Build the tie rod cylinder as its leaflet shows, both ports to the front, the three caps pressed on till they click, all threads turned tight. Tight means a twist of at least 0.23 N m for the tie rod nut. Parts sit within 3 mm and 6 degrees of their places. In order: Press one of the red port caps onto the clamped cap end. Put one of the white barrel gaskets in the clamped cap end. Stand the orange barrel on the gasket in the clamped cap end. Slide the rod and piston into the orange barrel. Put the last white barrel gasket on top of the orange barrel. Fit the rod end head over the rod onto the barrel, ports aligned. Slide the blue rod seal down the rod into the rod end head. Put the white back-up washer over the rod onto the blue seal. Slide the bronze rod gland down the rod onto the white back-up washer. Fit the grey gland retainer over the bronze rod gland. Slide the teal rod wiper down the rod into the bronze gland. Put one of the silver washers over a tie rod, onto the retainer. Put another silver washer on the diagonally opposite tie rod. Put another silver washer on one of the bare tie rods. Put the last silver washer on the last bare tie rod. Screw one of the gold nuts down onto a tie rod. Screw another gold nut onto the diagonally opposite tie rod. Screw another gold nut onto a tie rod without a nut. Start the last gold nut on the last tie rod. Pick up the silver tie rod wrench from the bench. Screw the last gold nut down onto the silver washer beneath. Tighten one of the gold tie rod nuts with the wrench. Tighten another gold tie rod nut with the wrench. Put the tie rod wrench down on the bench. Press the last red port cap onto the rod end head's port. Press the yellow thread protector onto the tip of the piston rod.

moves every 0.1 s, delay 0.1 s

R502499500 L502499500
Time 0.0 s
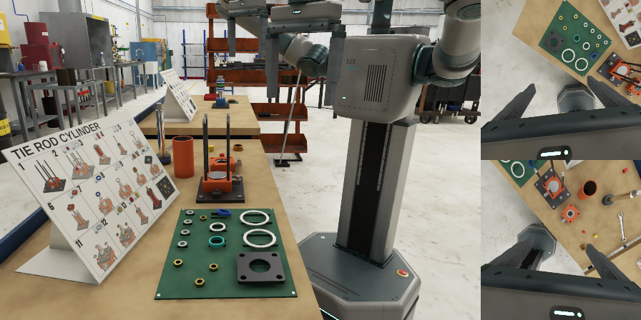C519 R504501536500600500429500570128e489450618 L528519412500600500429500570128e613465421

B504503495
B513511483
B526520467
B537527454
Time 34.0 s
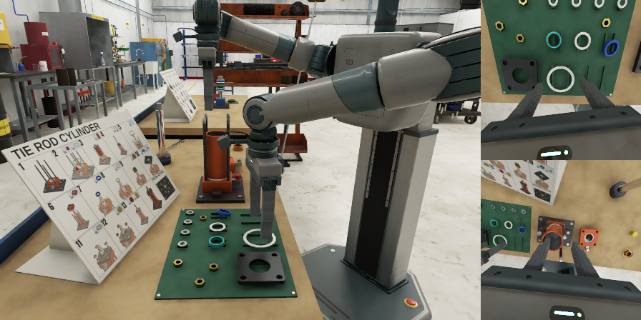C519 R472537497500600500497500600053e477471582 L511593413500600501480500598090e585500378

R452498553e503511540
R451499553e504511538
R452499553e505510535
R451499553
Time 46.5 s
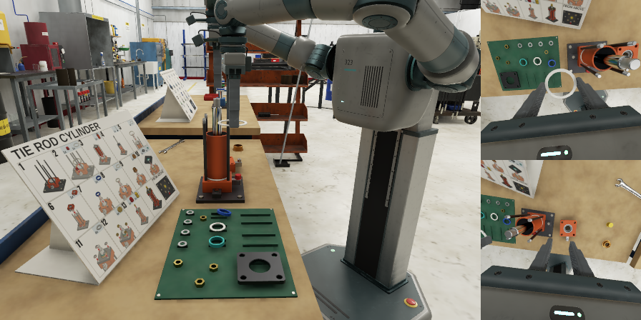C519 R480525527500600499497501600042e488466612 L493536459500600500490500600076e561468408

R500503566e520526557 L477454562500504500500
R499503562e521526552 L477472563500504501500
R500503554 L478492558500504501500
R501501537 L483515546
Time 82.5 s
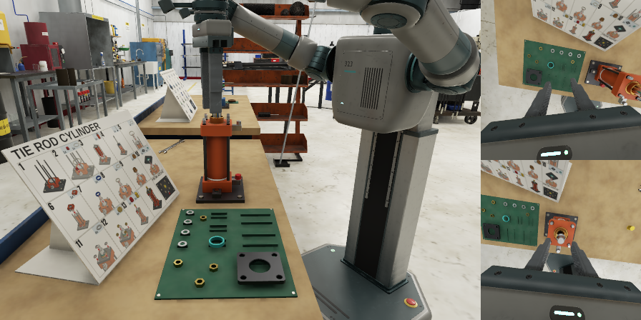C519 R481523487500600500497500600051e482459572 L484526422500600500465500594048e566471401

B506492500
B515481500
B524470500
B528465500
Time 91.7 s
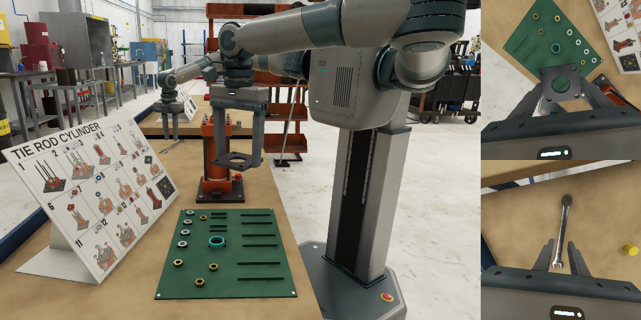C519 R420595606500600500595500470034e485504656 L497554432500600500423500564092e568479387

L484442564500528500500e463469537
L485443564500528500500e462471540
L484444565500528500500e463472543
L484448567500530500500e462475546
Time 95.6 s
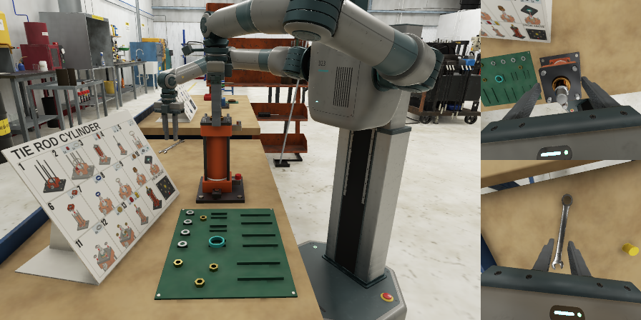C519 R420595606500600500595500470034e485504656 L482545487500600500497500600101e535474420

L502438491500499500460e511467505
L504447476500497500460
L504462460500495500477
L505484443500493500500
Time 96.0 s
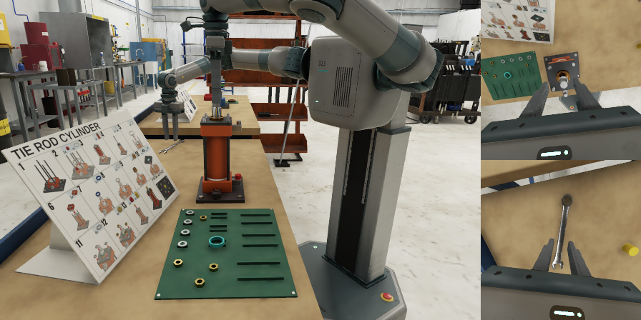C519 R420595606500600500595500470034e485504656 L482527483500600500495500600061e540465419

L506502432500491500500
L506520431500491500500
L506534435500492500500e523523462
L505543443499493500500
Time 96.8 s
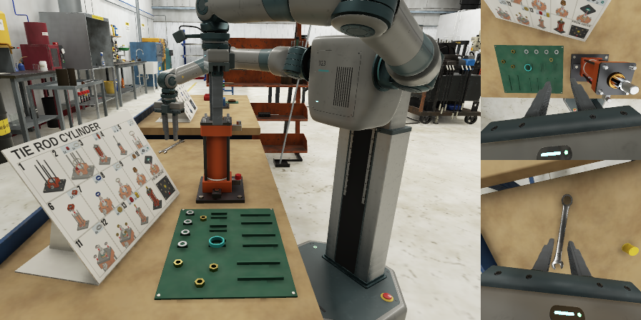C519 R420595606500600500595500470034e485504656 L484543447500600500480500598048e554479396

L504553455500494500500
L504553455500494500500e515531481
L504552455500494500500
L505552455500495500500
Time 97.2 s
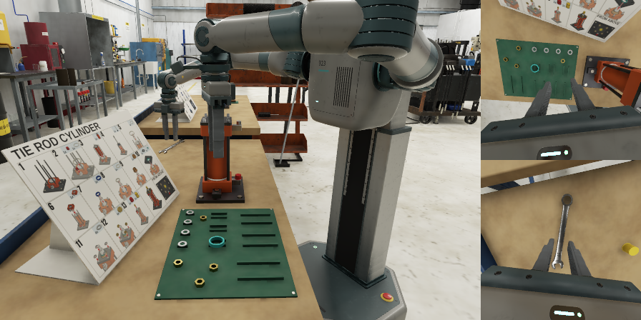C519 R420595606500600500595500470034e485504656 L485560433500600500473500596048e559489390

L505552455499495501500
L504553455499495501500
L504552456499494501500
L504549459500495500500
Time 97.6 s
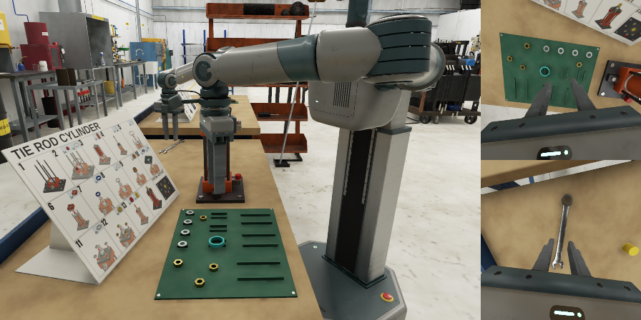C519 R420595606500600500595500470034e485504656 L486577419500600500468500595048e564499385

L504542463500495500500
L503529474
hold
hold
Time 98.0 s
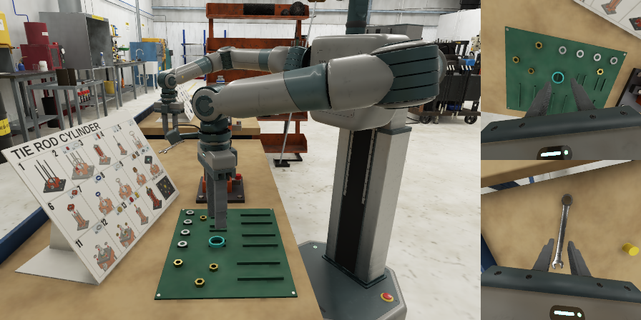C519 R420595606500600500595500470034e485504656 L486590408501600501463500593048e566505384

hold
hold
hold
L501512500
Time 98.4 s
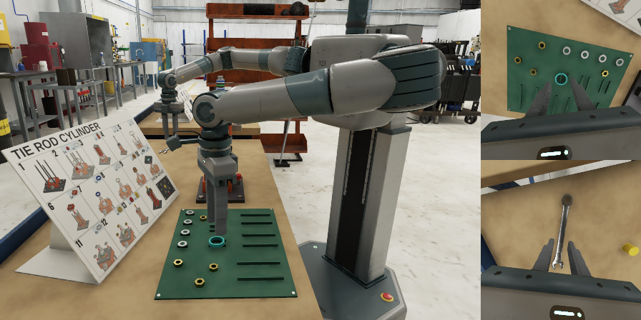C519 R420595606500600500595500470034e485504656 L486590407500600500463500593048e566505384

L501523500
L501529501e496515503
L501525500e496513503
L501516500e495508503
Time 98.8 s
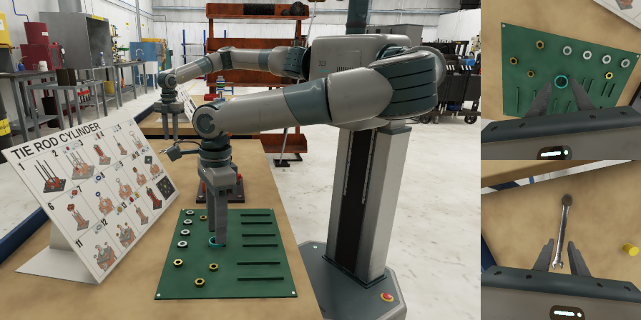C519 R420595606500600500595500470034e485504656 L486598407500600500463500593048e566509384

hold
hold
hold
hold
L501499500500500501460
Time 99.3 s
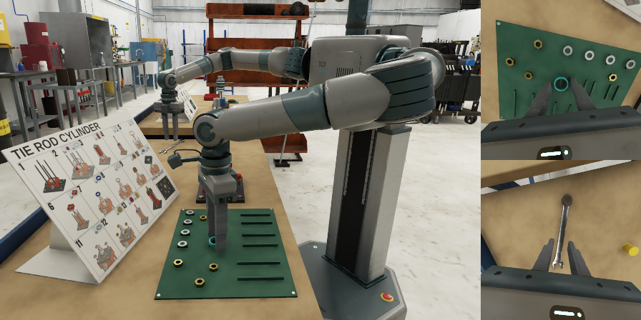C519 R420595606500600500595500470034e485504656 L486600407500600500463500593048e565510384

L501499500500500501460
L501499500500500501460
L501499500500500500490
L501499500500500500490
L501499500500500500490
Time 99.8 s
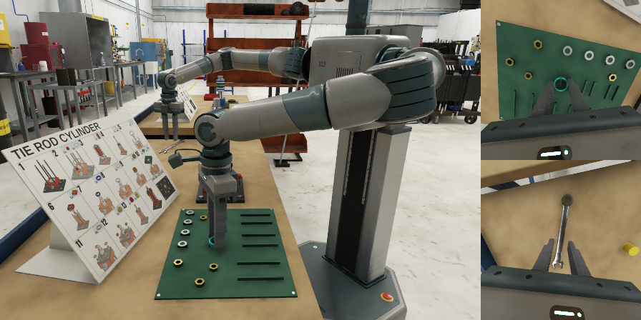C519 R420595606500600500595500470034e485504656 L486600407500600500463500593034e565510384

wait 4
L501482506
L500464514
L499446528
L499438541
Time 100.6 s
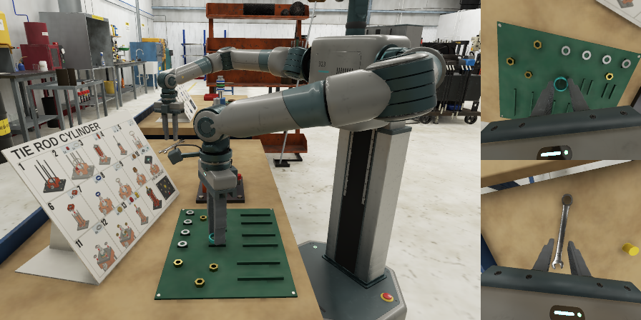C519 R420595606500600500595500470034e485504656 L486594410499600500463500593034e565506384

L499435552
L498434557e481462516
L499435558e478461520
L498434559e477460523
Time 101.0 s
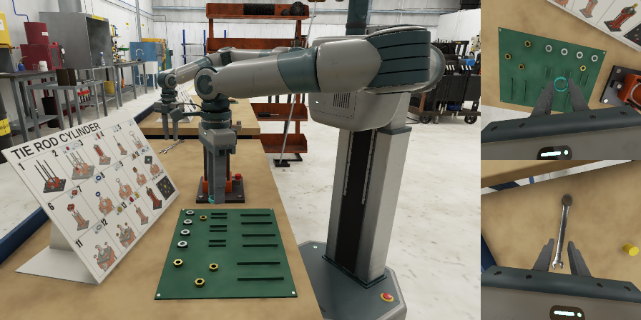C519 R420595606500600500595500470034e485504656 L485574425499600500463500593034e560494388

L499435559e476461526
L499434560
L499435560
L498435560
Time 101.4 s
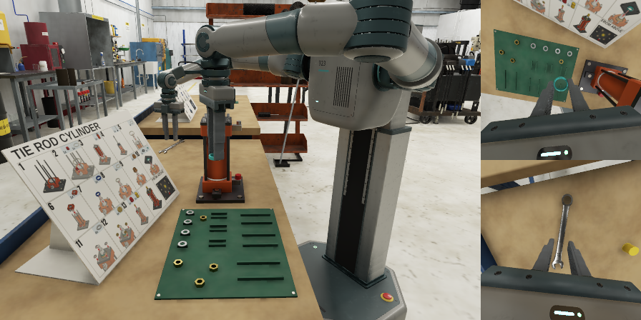C519 R420595606500600500595500470034e485504656 L484554444499600500463500593034e553481397

L498435559
L499436559e478460541
L499441555
L499449552
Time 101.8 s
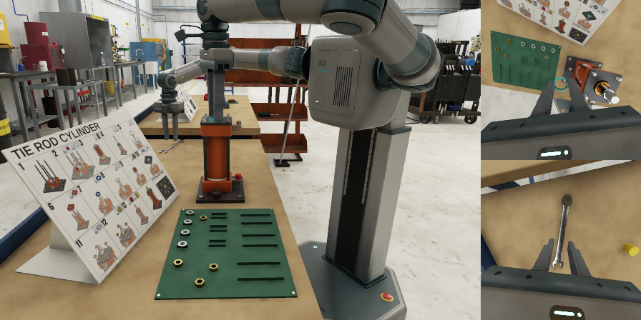C519 R420595606500600500595500470034e485504656 L483534462500600500463500593034e547469408

L499464551
L499480551
L499496546
L499507538
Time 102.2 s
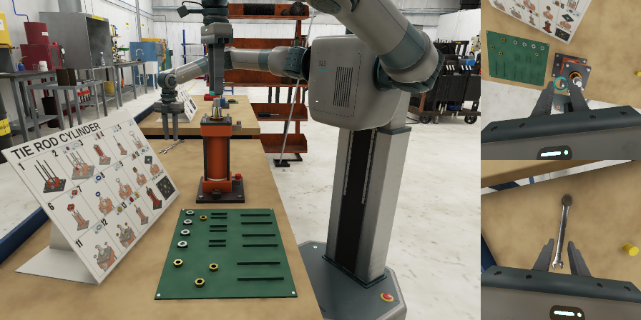C519 R420595606500600500595500470034e485504656 L482523479500600500463500593034e541463420

L500509525
hold
hold
hold
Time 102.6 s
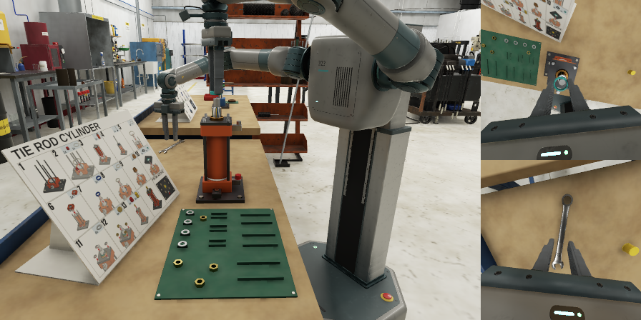C519 R420595606500600500595500470034e485504656 L482525487500600500463500593034e538463423

L502499500
hold
L502500500
L501506500
L501513500
L501520500e496509499
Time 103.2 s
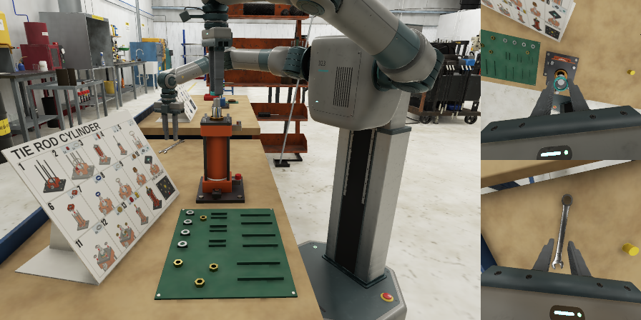C519 R420595606500600500595500470034e485504656 L482526487500600500463500593034e538464423

L501524499
L502524499
L502523499
L502523500
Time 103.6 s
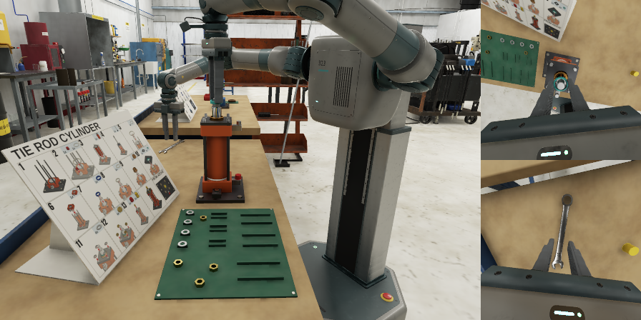C519 R420595606500600500595500470034e485504656 L482534487500600500463500593034e537468422

L501523500
L501522500
L501519499
L501512499
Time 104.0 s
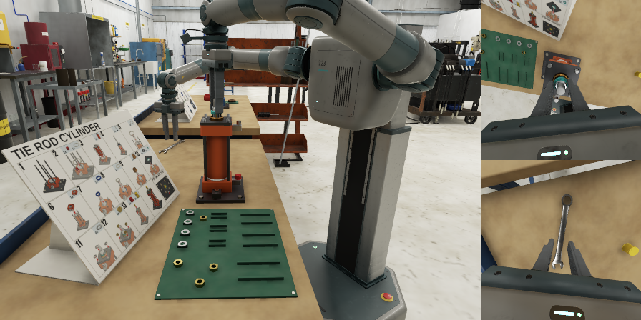C519 R420595606500600500595500470034e485504656 L482541487500600500463500593034e536472421

hold
hold
hold
hold
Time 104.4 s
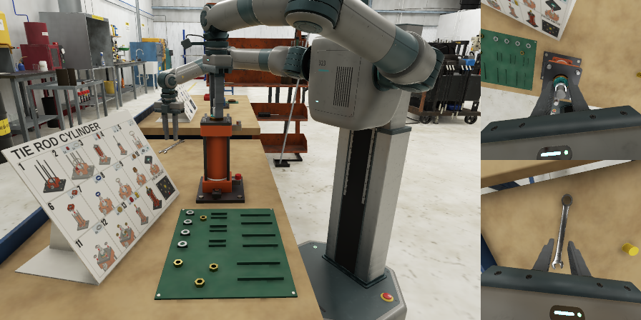C519 R420595606500600500595500470034e485504656 L482543487500600500463500593034e536472421

L501500499500500500510
L501496499
L501482499
L501465499500500500489
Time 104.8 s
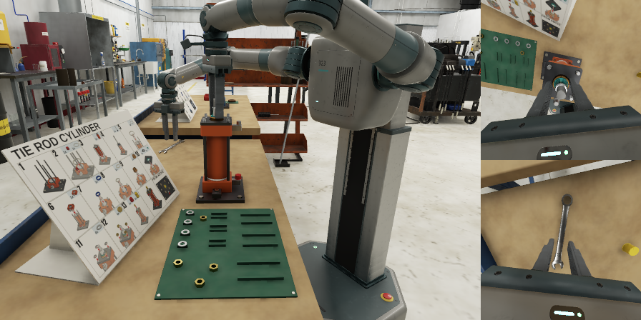C519 R420595606500600500595500470034e485504656 L481542487500600500463500593044e536472421

L500451495e507475506
L498447488500502500500
L492459473500503500500
L487476460500505500500
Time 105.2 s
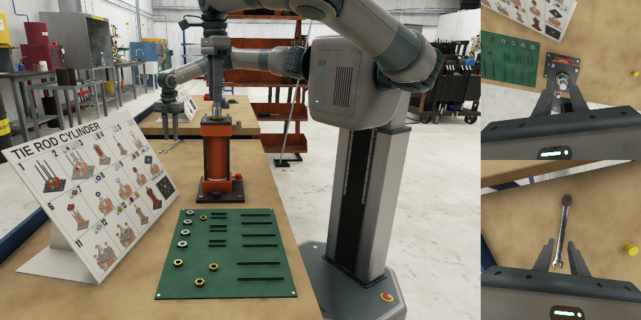C519 R420595606500600500595500470034e485504656 L480527484500600500464500593033e539464421

L483500450500506500500
L482520446500506500500
L484537450500505500500
L486547457499505500500
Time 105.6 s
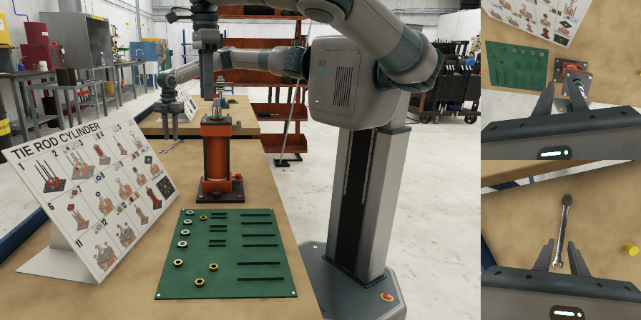C519 R420595606500600500595500470034e485504656 L474530468500600501470499595033e541470415

L488556464499504500500e499533485
L490563469499504501500
L491568470500503501500
L491572471500503501500
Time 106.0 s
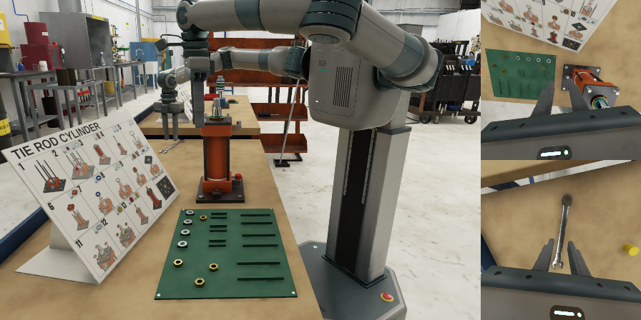C519 R420595606500600500595500470034e485504656 L470549458500600500474500597033e541481409

L492573472500503501500
L492572475500503501500
L493571478500503500500
L494568480
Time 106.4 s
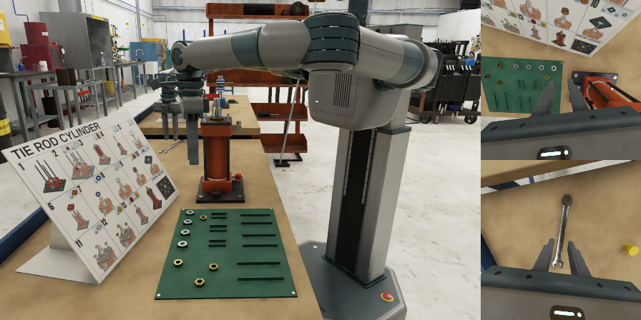C519 R420595606500600500595500470034e485504656 L467572449500600501478500597033e540495406

L495562482499502501500
L497553486499502501500
L499536491
L500520495
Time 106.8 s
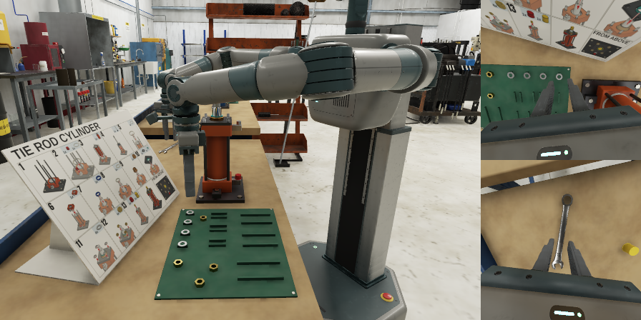C519 R420595606500600500595500470034e485504656 L466590445500600500480500598033e540506406

hold
hold
hold
hold
L501511500
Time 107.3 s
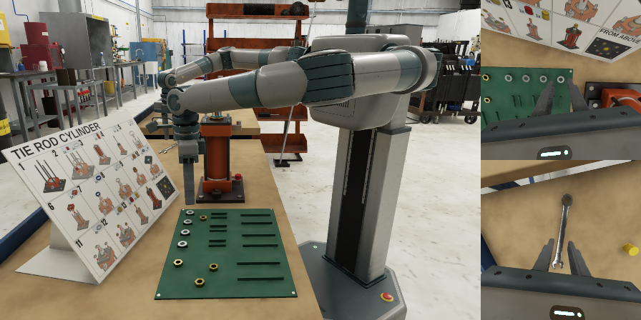C519 R420595606500600500595500470034e485504656 L465592444500600500480500598033e540507406

L501522500
L501528500
L501524499e498513504
L501516499e496508505
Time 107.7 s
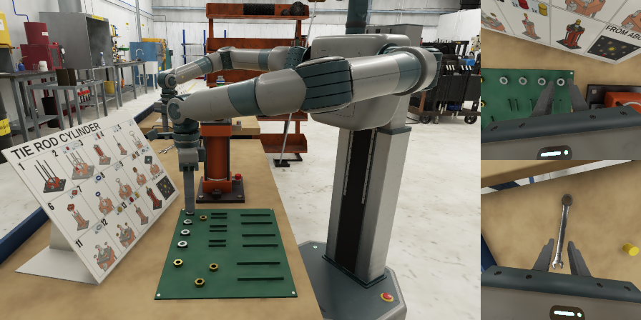C519 R420595606500600500595500470034e485504656 L465599444500600500480500598033e539512407

hold
L501502500
hold
hold
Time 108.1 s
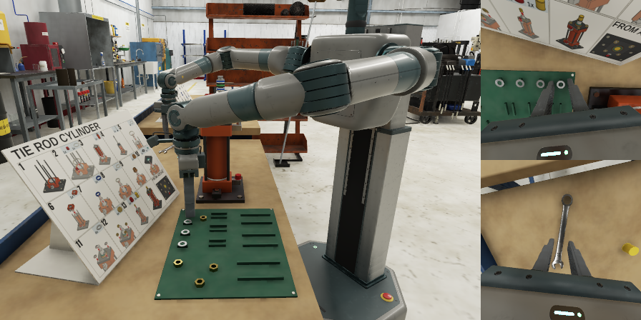C519 R420595606500600500595500470034e485504656 L465601444500600500480500598033e539512407

L502499500500500500467
hold
hold
L501499499
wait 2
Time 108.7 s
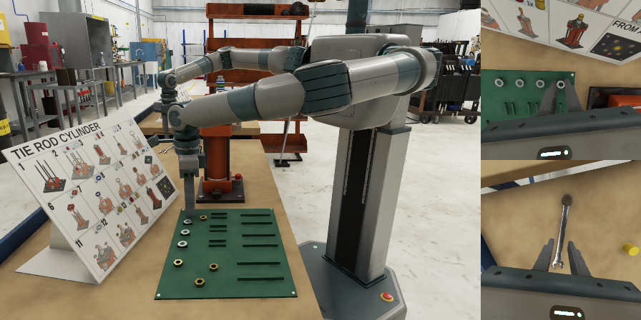C519 R420595606500600500595500470034e485504656 L465601444500600500480500598019e539512407

L501499500
hold
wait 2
L502482501
L502463503
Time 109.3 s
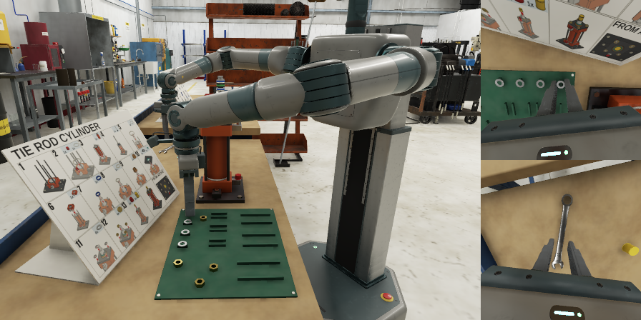C519 R420595606500600500595500470034e485504656 L465601444500600500480500598019e539512407

L503441507
L504429512
L506423517
L506421522
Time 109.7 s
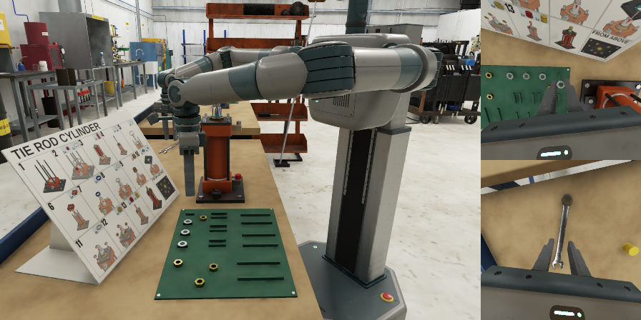C519 R420595606500600500595500470034e485504656 L466581447500600500480500598019e540500406

L507421526
L508422530e497455514
L509423532e497454517
L510426532
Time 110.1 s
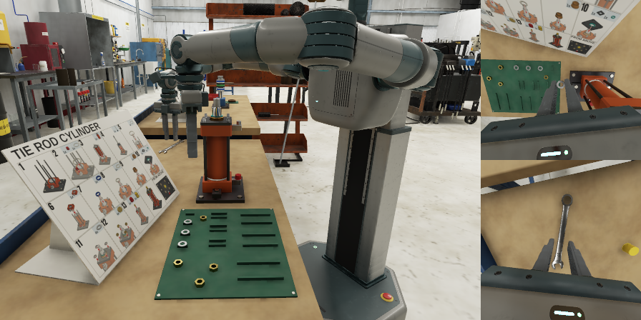C519 R420595606500600500595500470034e485504656 L468557456500600500480500598019e540486409

L509435529
L509448528
L509465534
L511480541
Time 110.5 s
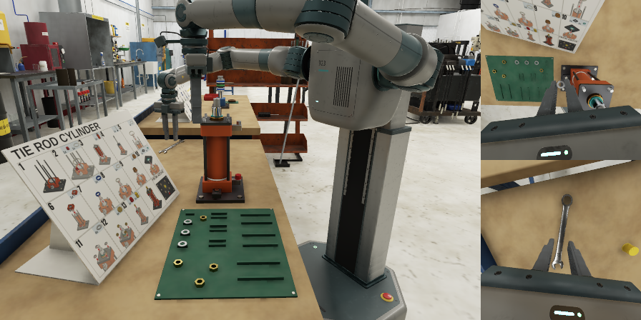C519 R420595606500600500595500470034e485504656 L470540464500600500480500598019e539477413

L511496542
L509505535
L507508523
hold
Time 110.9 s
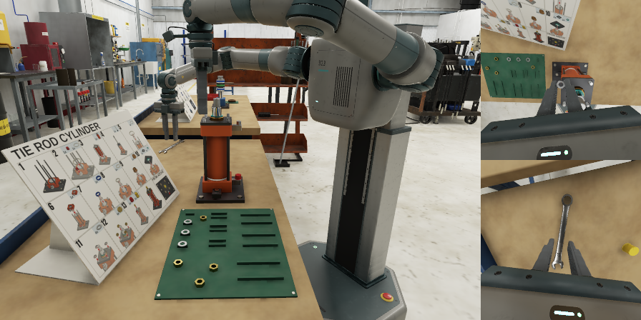C519 R420595606500600500595500470034e485504656 L473539476500600499480501598019e536474419

hold
hold
hold
hold
L501499500
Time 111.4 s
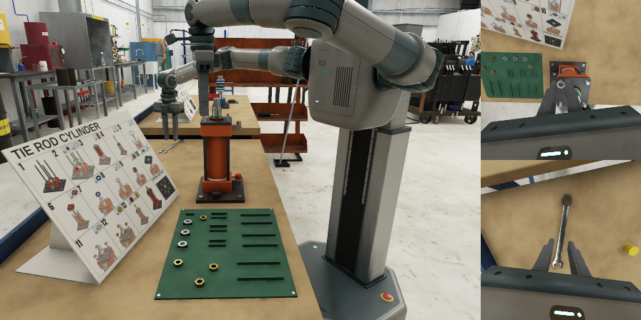C519 R420595606500600500595500470034e485504656 L473540478500600500480500598019e535475420

L501501500
L501504500
L501508500
L501511500
L502512500
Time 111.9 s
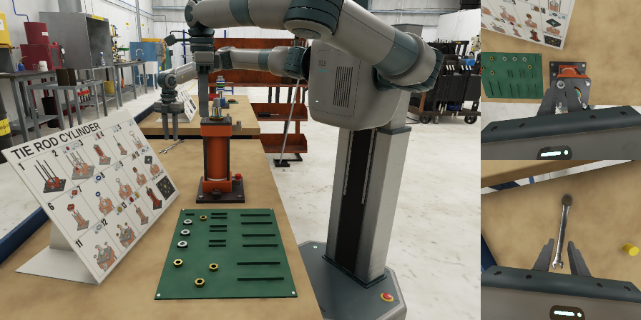C519 R420595606500600500595500470034e485504656 L473541478500600500480500598019e535475420

L502512499
L502510500
hold
hold
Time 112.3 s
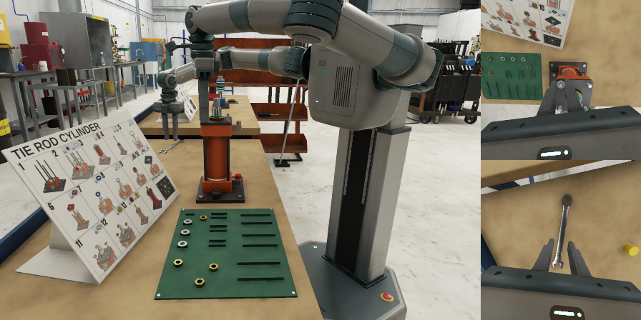C519 R420595606500600500595500470034e485504656 L473545478500600500480500598019e535478419

hold
L501500499500500500510
L501497499500500500506
L500485496e502491502
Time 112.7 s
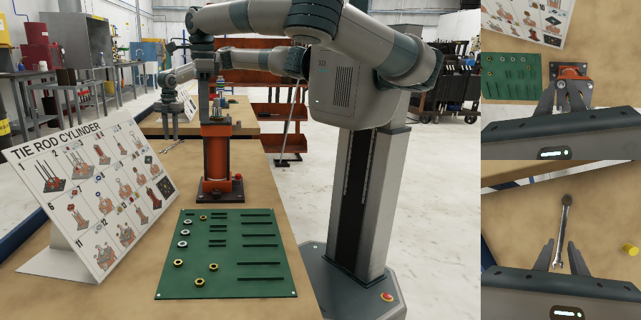C519 R420595606500600500595500470034e485504656 L473545478500600500480500598029e535478419

L499474490500500500504e505485501
L498473476
L497485463
L495508452
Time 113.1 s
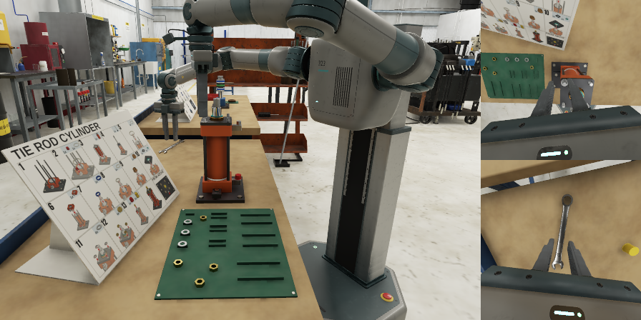C519 R420595606500600500595500470034e485504656 L472538473500600500480500598033e537474417

L494529449
L494546451
L495555456
L496558459
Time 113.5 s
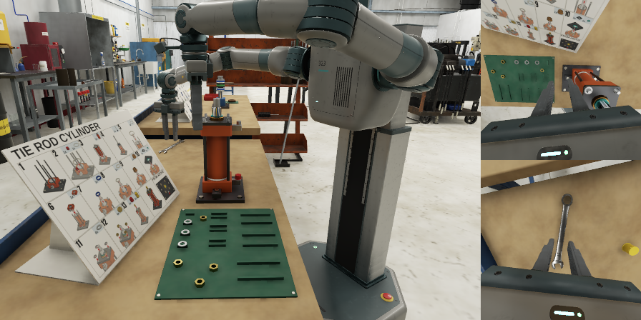C519 R420595606500600500595500470034e485504656 L470548459500600500480500598033e540479411

L496559462
L496560462
L496560463e505536488
L496561462e505534490
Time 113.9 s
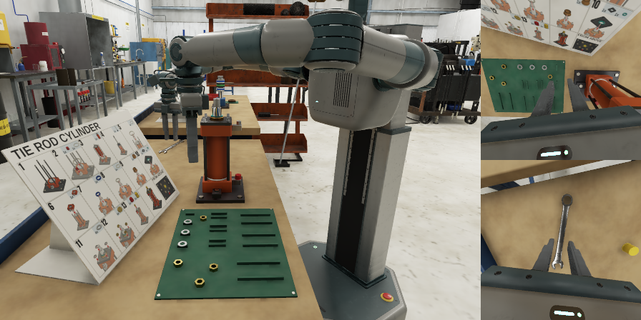C519 R420595606500600500595500470034e485504656 L468569445501600500480500598033e542494404

L496560464
L496556466
L497549469
L499534478
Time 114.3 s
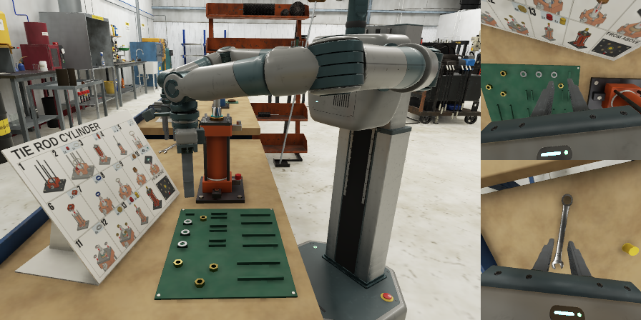C519 R420595606500600500595500470034e485504656 L466585436501600500480500598033e543502403

hold
hold
L501501499
hold
